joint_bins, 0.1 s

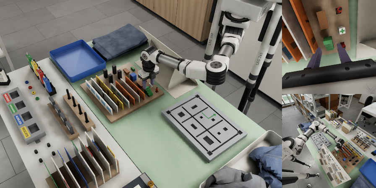R joints -19 91 98 112 -88 -82 11, 612 -271 83, 0 0 -100, -97 24 0, 45. Torso joints 676. Base. Camera 1493 402 1138, -54 -45 -71, -64 77 0

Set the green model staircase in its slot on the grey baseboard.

128 125 132 127 132 130 128 105 128 128 128 128
